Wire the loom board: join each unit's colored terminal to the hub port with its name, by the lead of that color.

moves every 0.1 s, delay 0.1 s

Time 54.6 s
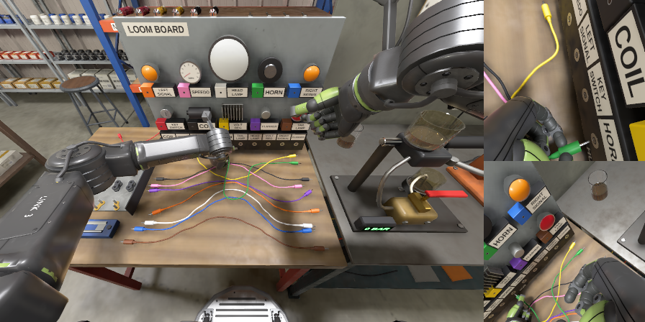C547 R527554331426558534567556549011t518528606i517565607m506544574r490540566l479539560e614537286 L486624378550559564577436499001t518465606i519443608m507455563r490457556l478458550e418570310 E500547

L499498503
L499499503
L498497501
L497495500
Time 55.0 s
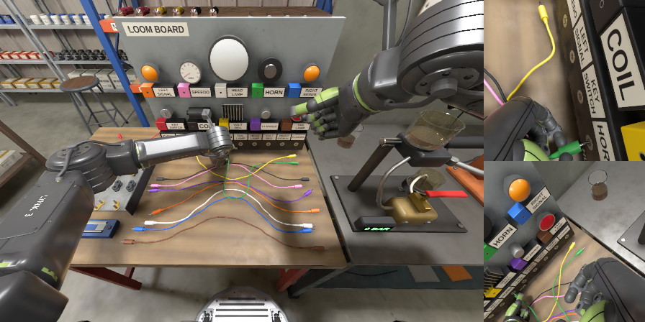C547 R527554331426558534567556549011t518528606i517565607m506544574r490540566l479539560e614537286 L486624379550559564577436499001t518465606i519443608m507455563r490457556l478458550e419569310 E500547

L496494500
L496494500
L496495501t501491496i502509496
L498497502t501489495i502511495
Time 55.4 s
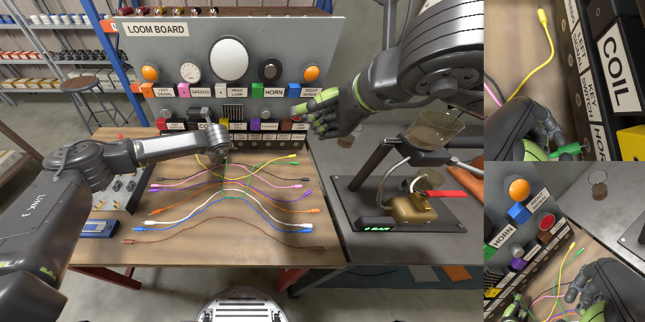C547 R527554331426558534567556549011t518528606i517565607m506544574r490540566l479539560e614537286 L485622379550559564577436499001t518465606i518443608m507455563r490457556l478458550e418568310 E500547

Lt501488494i502512493
Lt502486492i503514491
Lt502485491i503516490
hold
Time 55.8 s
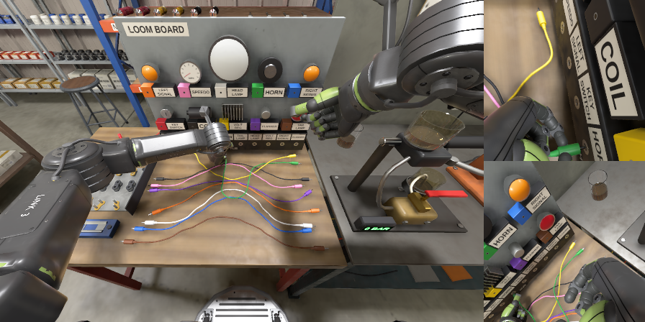C547 R527554331426558534567556549011t518528606i517565607m506544574r490540566l479539560e614537286 L485622380550559564577436499001t517465606i518443609m507455563r490457556l478458550e418568310 E500547

Lt503484491i504517489
L500498503t503482489i504518487
L500498507i504519487
L500498509
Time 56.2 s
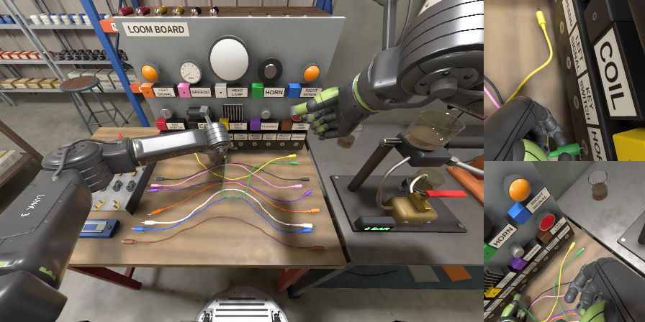C547 R527554331426558534567556549011t518528606i517565607m506544574r490540566l479539560e614537286 L485622381550559564577436499001t517465606i518443609m507455563r490457556l478458550e419568311 E500547

L500498509
L500498508
L500498508
L500498507
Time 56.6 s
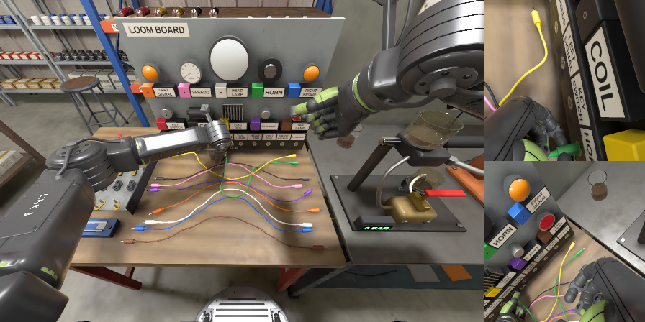C547 R527554332426558534567556549011t518528606i517565607m506544574r490540566l479539560e614537287 L485622383550559564577436500000t516464606i518443609m507455563r490457556l478458550e420568312 E500547

L499498508
L499498509
L499498509
L499498509
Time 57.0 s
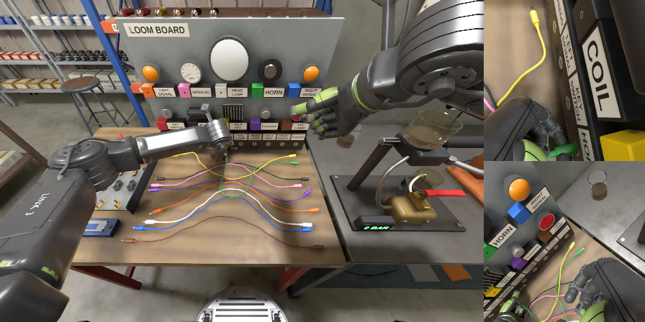C547 R527554332426558534567556549011t518528606i517565607m506544574r490540566l479539560e614537287 L485622384550559564577436500000t515464605i518443609m507455563r490457556l478458550e420569312 E500547

hold
hold
hold
L499498504t505484491i504517488m500500501r500500501l500500501
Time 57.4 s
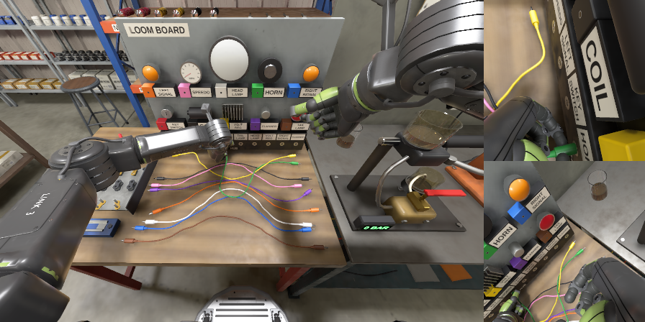C547 R527554332426558534567556549011t518528606i517565607m506544574r490540566l479539560e614537287 L485622384550559564577436500000t515464605i518443609m507455563r490457556l478458550e420569312 E500547

L499498500t504492496i502509493m500501504r500501502l501501503
L499498499t503502501i500498498m500501506r500502506l501502507
Lt503507501i499493499m500502508r500503507l501502505
Lt502508502i499492500m500500504r500501508
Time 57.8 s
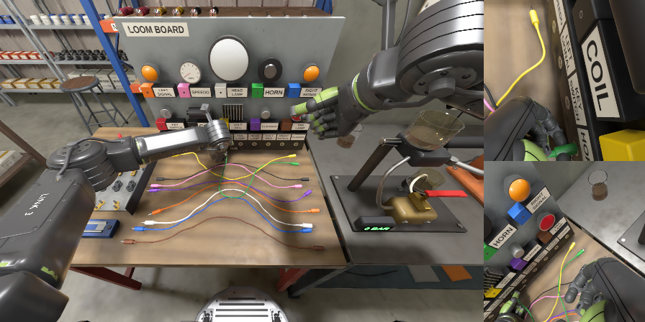C547 R527554332426558534567556549011t518528606i517565607m506544574r490540566l479539560e614537286 L485622383550559564577436499001t516465605i518441607m507456568r490459560l478460555e419568311 E500547

Lm500500502r500500506l500500502
Lt500502500i500498500m500499504r500500504
Lr499500504l500500502
Lt500499500
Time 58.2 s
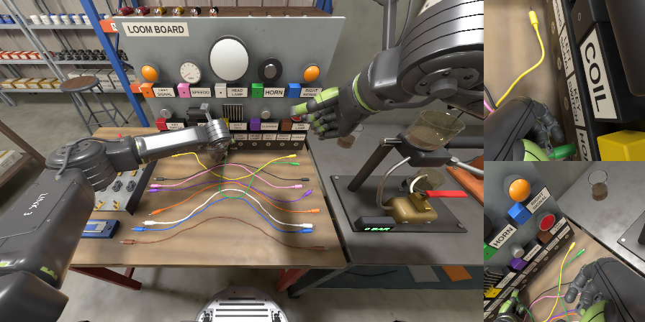C547 R527554331426558534567556549011t518528606i517565607m506544574r490540566l479539560e614537286 L485621383550559564577436499011t517472607i518434608m507457573r490460566l478461558e419568311 E500547

hold
Li500501500r500499501
Lr500499500
hold
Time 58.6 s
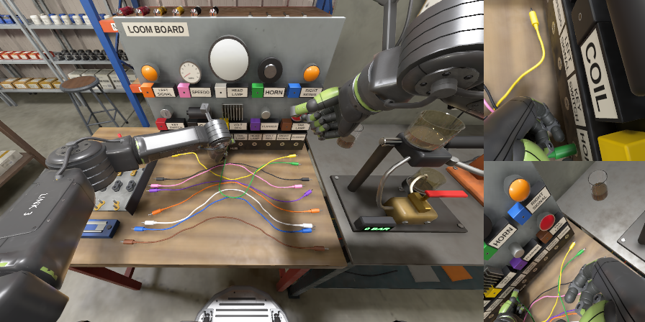C547 R527554331426558534567556549011t518528606i517565607m506544574r490540566l479539560e614537286 L485621383550559564577436499010t518471607i518435608m507456574r490460568l478461559e419568311 E500547

L499499497t499509501i499491500r500499499
L498497491t497515506i497481509
L496492483t497518512i498481514r500500499
L494485475t497515512
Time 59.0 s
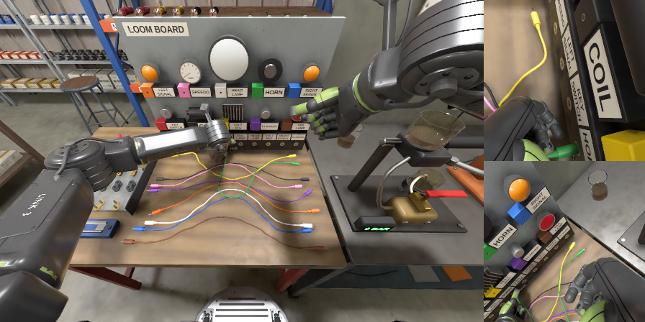C547 R527554331426558534567556549011t518528606i517565607m506544574r490540566l479539560e614537286 L485621380550559564577436499028t516482611i515421614m507456575r490459567l478461559e417568310 E500547

L493479472500501500500t499508507i500494505
L495474473500504502500t500504503i500498501
L497472476501508503500
L500475481501513505500t501501500
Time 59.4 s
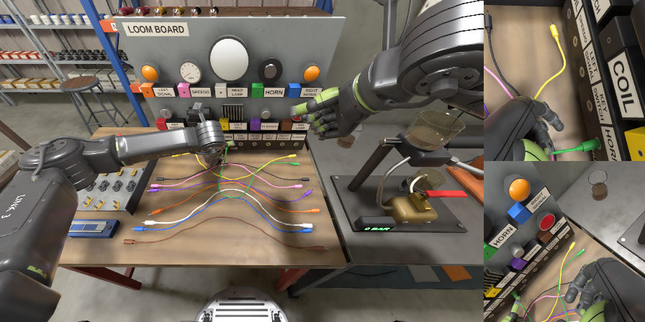C547 R527554331426558534567556549011t518528606i517565607m506544574r490540566l479539560e614537286 L483612369551559562578437496044t514493621i515412622m507456575r490459567l478461559e410563308 E500547

L502479486501516507500
L504481489502517507500
L506481490502517507500
L508482492501517507500
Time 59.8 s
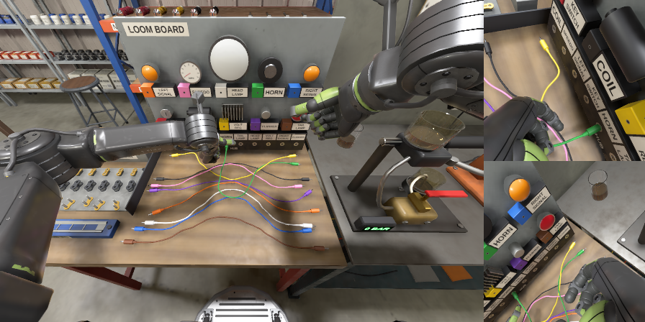C547 R527554331426558534567556549011t518528606i517565607m506544574r490540566l479539560e614537286 L484603363559563550580445476045t515494621i515412622m507456575r490459567l478461559e406557307 E500547

L511483493501517507500
L514484494502518507500
L516485495502518507500
L518487497501517507500
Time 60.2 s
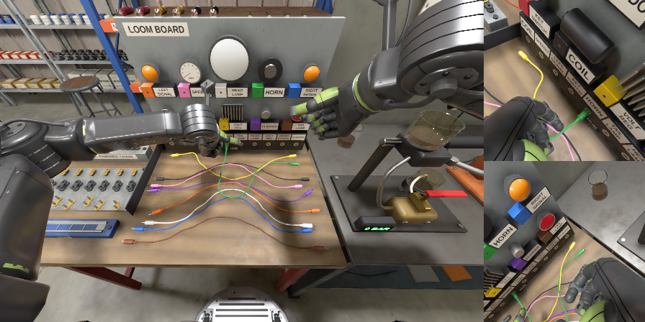C547 R527554331426558534567556549011t518528606i517565607m506544574r490540566l479539560e614537286 L490597360563569536576454454045t515494621i515412622m507456575r490459567l478461559e408552307 E500547

L521489498501517507500
L524491499502517507500
L526493499502517507500
L527495501502517507500
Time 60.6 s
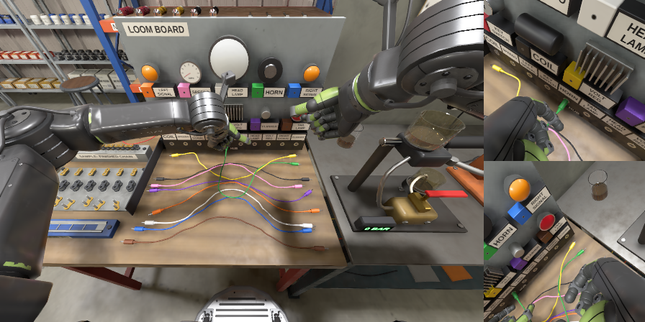C547 R527554331426558534567556549011t518528606i517565607m506544574r490540566l479539560e614537286 L501593359562576519565464433045t515494621i515412622m507456575r490459567l478461559e415548310 E500547

L529497502502517507500
L531500502501517507500
L532501503501517507500
L532503504502517507500
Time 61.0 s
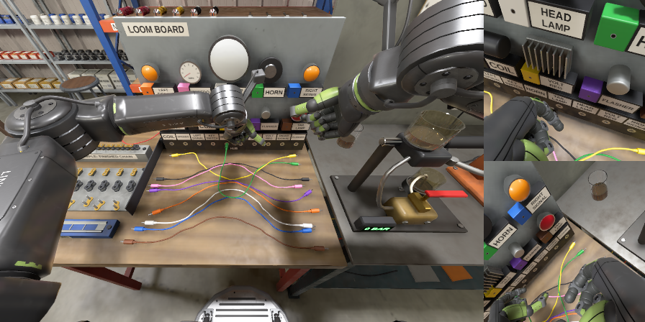C547 R527554331426558534567556549011t518528606i517565607m506544574r490540566l479539560e614537286 L512593360557582506551471419045t515494621i515412622m507456575r490459567l478461559e426546314 E500547

L532506504502517506500
L532508504502517506500
L532510504502517507500
L531512504502517507500
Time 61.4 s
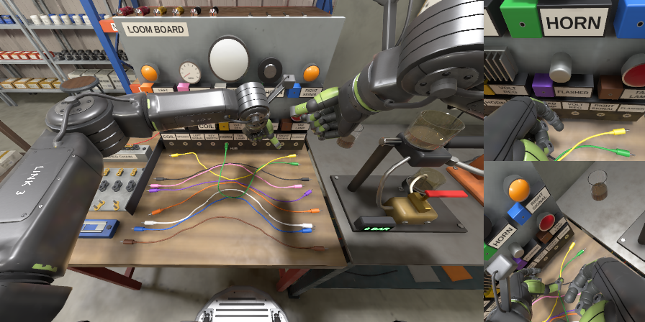C547 R527554331426558534567556549011t518528606i517565607m506544574r490540566l479539560e614537286 L526596362549587495531477408045t515494621i515412622m507456575r490460567l478461559e439547316 E500547

L530515504502516507500
L529517504502515506500
L529521503502512504500e534518498
L528528502501506502500e533527495
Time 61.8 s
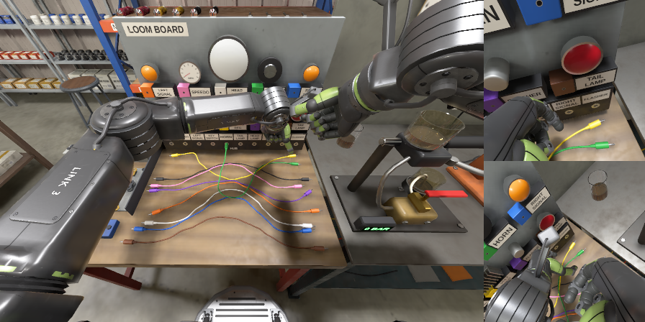C547 R527554331426558534567556549011t518528606i517565607m506544574r490540566l479539560e614537286 L539603364537592486511481402045t515494621i515412622m507456575r490460567l478461559e454552316 E500547

L525533501
L518532500
L510529499
L504521499
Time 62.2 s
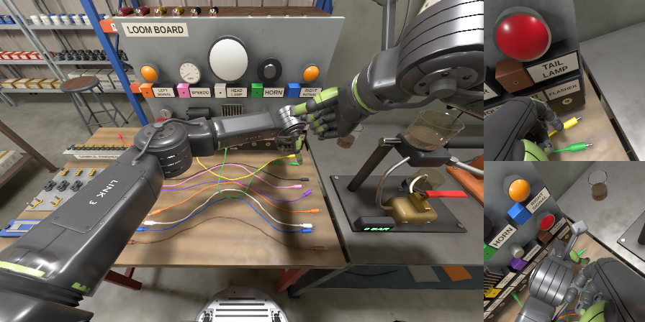C547 R527554331426558534567556549011t518528606i517565607m506544574r490540566l479539560e613537286 L549618364535592485507481402045t515494621i515412622m507456575r490460567l478461559e464562313 E500547

L500514499
L499507499e503509498
L499501499500500500500
hold
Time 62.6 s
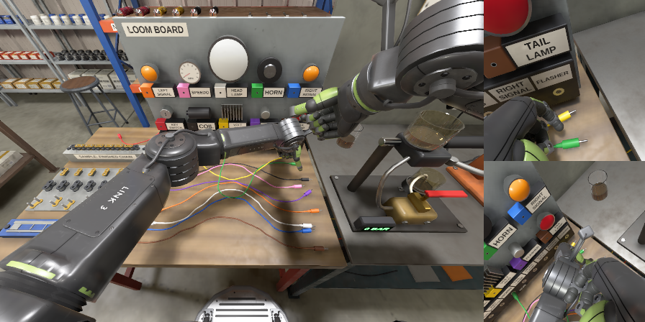C547 R527554331426558534567556549011t518528606i517565607m506544574r490540566l479539560e614537286 L550623364536592486508482402045t515494621i515412622m507456575r490460567l478461559e465565312 E500547

hold
hold
hold
L498498498
hold
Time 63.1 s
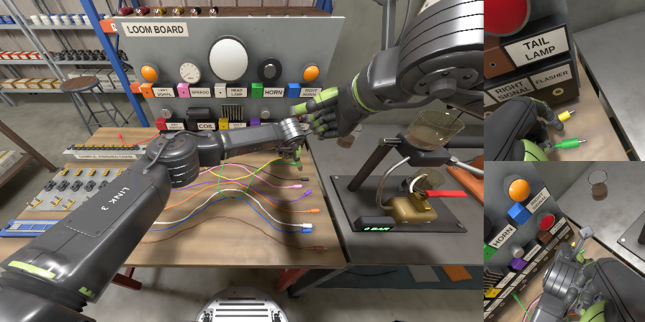C547 R527554331426558534567556549011t518528606i517565607m506544574r490540566l479539560e614537286 L550623364536592485507482402045t515494621i515412622m507456575r490460567l478461559e465565312 E500547

hold
L498501499
L498503498
L498504498
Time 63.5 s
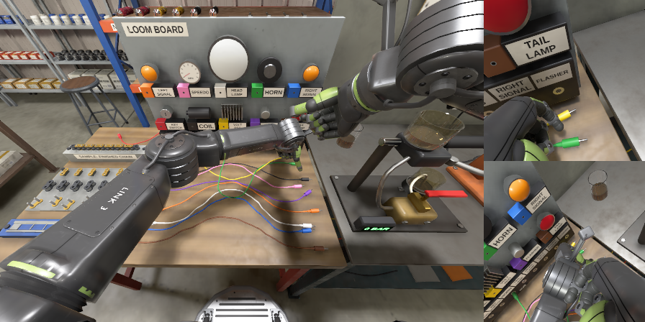C547 R527554331426558534567556549011t518528606i517565607m506544574r490540566l479539560e614537286 L549624364536592485507482402045t515494621i515412622m507456575r490460567l478461559e465565312 E500547

L499504498
L499505499
L499505499
L499505499
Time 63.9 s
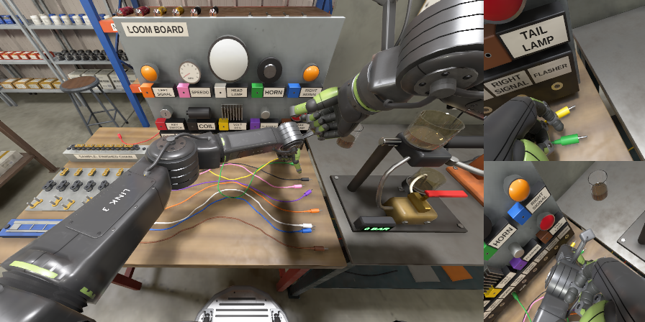C547 R527554331426558534567556549011t518528606i517565607m506544574r490540566l479539560e614537286 L549627364536592485508482402045t515494621i515412622m507456575r490460567l478461559e465566312 E500547

L499504498
L499502493e498508499
L499500487e494510499
L498499484e493508500
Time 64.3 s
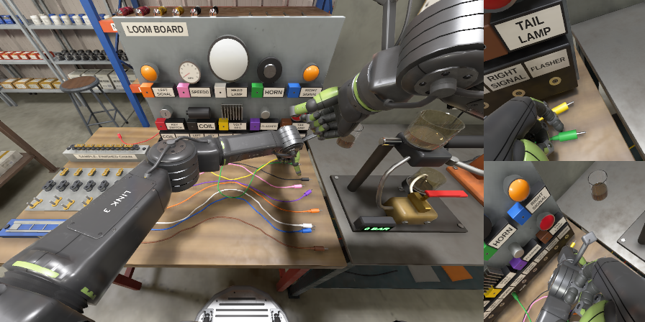C547 R527554331426558534567556549011t518528606i517565607m506544574r490540566l479539560e613537286 L549628361536592485507482402045t515494621i515412622m507456575r490460567l478461559e463569312 E500547

L498498484
L499499485
L499499485
L499499485
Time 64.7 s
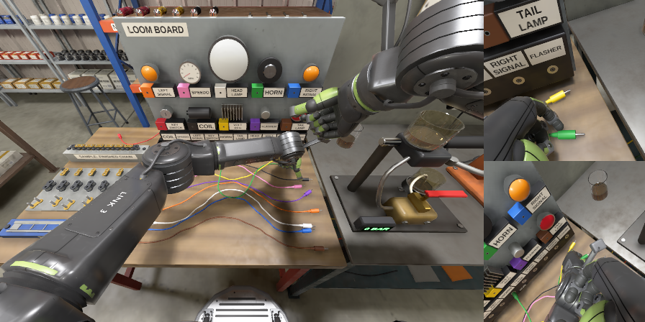C547 R527554331426558534567556549011t518528606i517565607m506544574r490540566l479539560e614537286 L549628354536592486507482402045t515494621i515412622m507456575r490460567l478461559e461570313 E500547

L499499485
L499499490
Li500500501
hold
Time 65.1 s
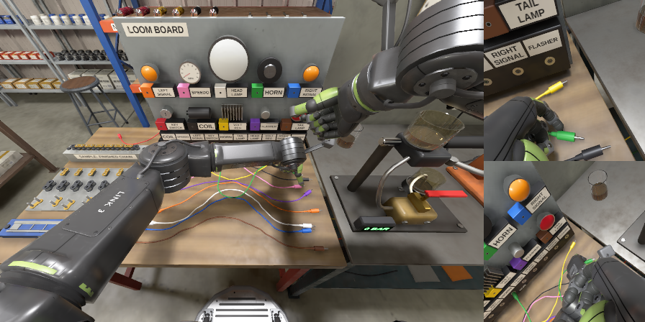C547 R527554331426558534567556549011t518528606i517565607m506544574r490540566l479539560e614537286 L549628351536592486507482402045t515494621i515412622m507456575r490460567l478461559e459570313 E500547

hold
hold
Li499501500
L499498499t500497497
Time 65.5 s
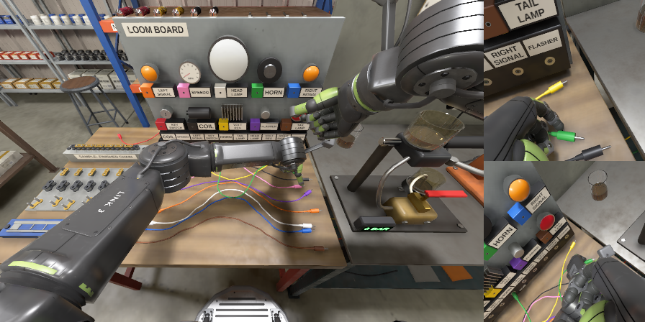C547 R527554331426558534567556549011t518528606i517565607m506544574r490540566l479539560e614537286 L549628351536592485507482402045t515494621i515411623m507456575r490460567l478461559e459570313 E500547

L499496500t501489489
L499493501t501488486
L499491501t501490490
L497492503501499500500t501492495i501500500
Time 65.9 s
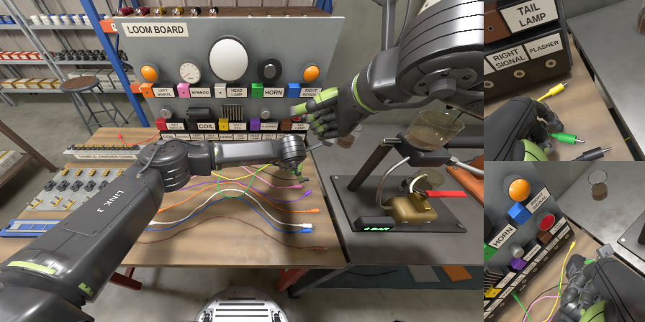C547 R527554331426558534567556549011t518528606i517565607m506544574r490540566l479539560e614537286 L549626352536592485507482402032t516481608i514412623m507456575r490460567l478461559e459569313 E500547

L488497508503495500500t501495499
L479500512504491500500t500496499
L476502514505489500500t499500500i500502500r500500499
L476502515505489500500t499499499i500511500m500500498r500500498l501500499
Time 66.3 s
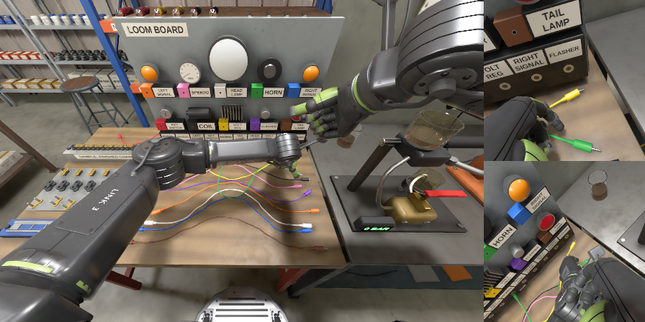C547 R527554331426558534567556549011t518528606i517565607m506544574r490540566l479539560e614537286 L541626358537593496520488403027t516476606i515413623m507456575r490460566l478461559e455569314 E500547

L477502514505489500500t501499500i500504493m500501500r500500499l501500501
L476502514505489500500t501495500i501508485
L476502513505489500500i501505487m500500501r500500501l500500501
L476502514505489500500i501508492
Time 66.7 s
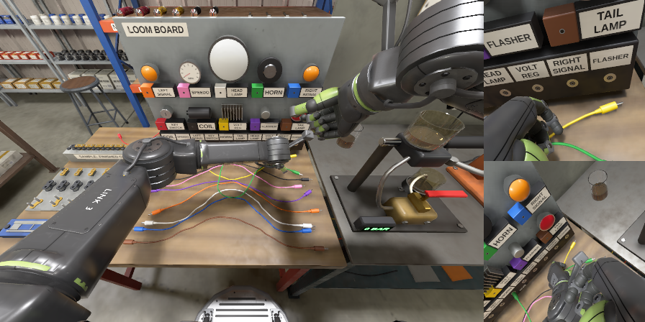C547 R527554331426558534567556549011t518528606i517565607m506544574r490540566l479539560e614537286 L532627364537593507534494406017t517473606i516424609m507457575r490460566l479461560e450569314 E500547

L477503514505489500500i501508498
L480502512505491500500t500504500i501505500
L488501506503495500500t500502500i501505500
L496499501501498500500t500500501i500504500
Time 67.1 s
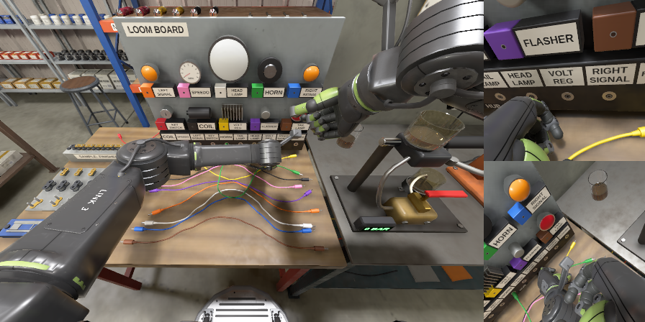C547 R527554331426558534567556549011t518528606i517565607m506544574r490540566l479539560e614537286 L525629370535592518546500411015t517474606i517431608m507456575r490460566l479461560e447570314 E500547

L499499499t500498499i500504499m500500499r500500499
Lt500500499i500501500r500501500
Lt500497499i500503499r500500499l500500499
L500499500500499500500t500497501i500503501r501500500l501500500
L503500501500496500500t500497501m500500501r500499500
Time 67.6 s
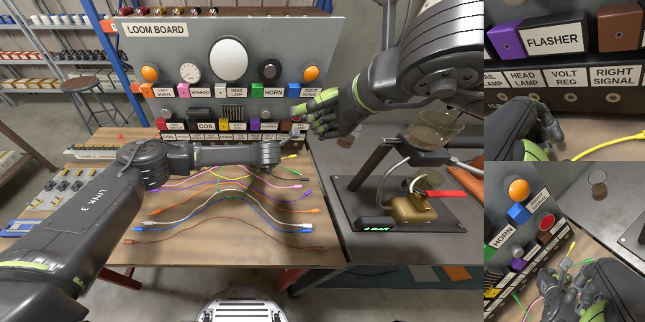C547 R527554331426558534567556549011t518528606i517565607m506544574r490540566l479539560e614537286 L525629370535592518546500411010t517471606i518436607m507456574r490460566l478461559e448570314 E500547

L505500501500495500500t501495498i501505498m500500499r500500499l500500499
L505500500500495500500t500500499i500502499m499500500r499500500l499500500
L504500501500495500500t501496498i501506498m500500498r500500498l500500499
L504500501500494500500t500501501i500498501m500500501r500500501l501500501
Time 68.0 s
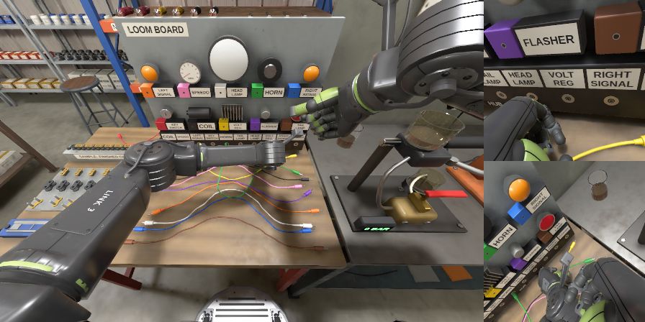C547 R527554331426558534567556549011t518528606i517565607m506544574r490540566l479539560e614537286 L527629371533592520552500415005t518468605i518440607m506457573r490460565l478461559e453571314 E500547

L503500501500494500500
L504500501500495500500l500500501
L504500502500495500500
L505500502500494500500
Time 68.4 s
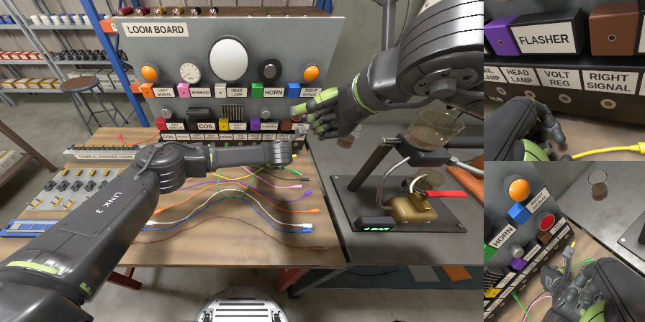C547 R527554331426558534567556549011t518528606i517565607m506544574r490540566l479539560e614537286 L529630372532592523559500419006t518468606i518438607m506457574r490460566l479461560e459572313 E500547

L505500501500494500500
L504500501500495500500
L504500501500495500500
L504501501501495500500
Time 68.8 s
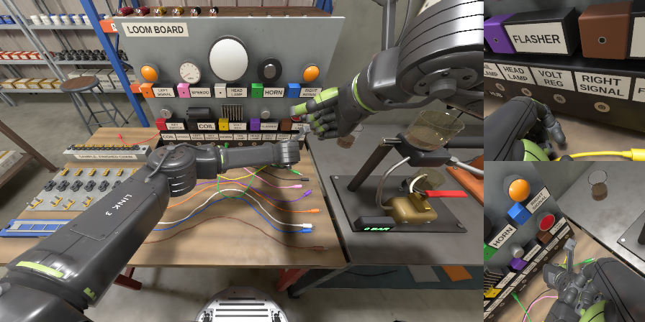C547 R527554331426558534567556549011t518528606i517565607m506544574r490540566l479539560e614537286 L531630374529592525566500425006t518468606i518438607m506457574r490460566l478461560e465572311 E500547

L502502500
L500503499500499500500
L498503500
L499504499
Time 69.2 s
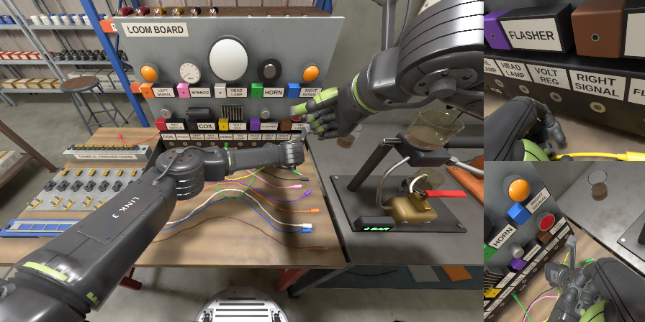C547 R527554331426558534567556549011t518528606i517565607m506544574r490540566l479539560e613537286 L532632374528592527569500427006t518468606i518438607m506457574r490460566l478461560e467573310 E500547

L499504499
L499503499
L499503499
L499504499
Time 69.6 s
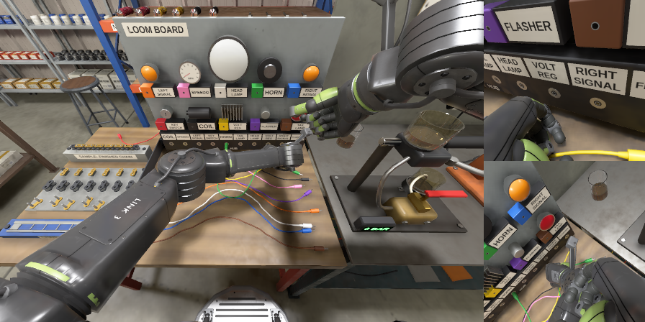C547 R527554331426558534567556549011t518528606i517565607m506544574r490540566l479539560e614537286 L532634374528592527568500427006t518468606i518438607m506457574r490460566l478461560e468574310 E500547

L499504499
L499505498
L499499499i499500501
Lt499501501
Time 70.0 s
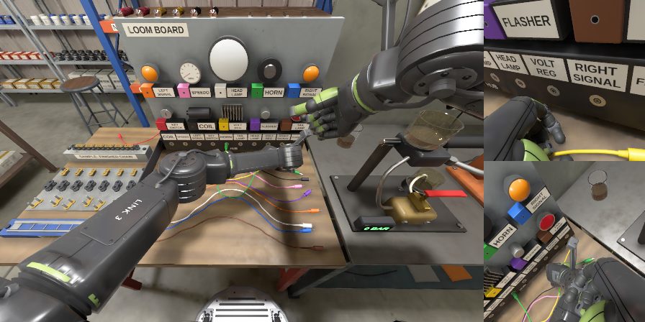C547 R527554331426558534567556549011t518528606i517565607m506544574r490540566l479539560e614537286 L532634375528592527568500427006t518468606i518438607m506457574r490460566l478461560e468574310 E500547

L499499499
hold
Li500499501
hold
